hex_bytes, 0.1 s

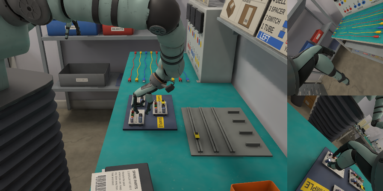R -13 446 826, -3 100 -1, -99 -3 11, 12, tips 12 22 105, 13 56 105, 5 37 63. L -356 255 1280, 0 100 0, -39 0 -92, 81, tips 13 10 103, 18 -89 104, 3 -89 105. Base. Camera 511, -1 42 91, 100 2 0

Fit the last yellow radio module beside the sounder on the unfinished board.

81579A7F27F97F097BDAA800800800800800800800800800800800800800800800000800800800800800800800800800800800800
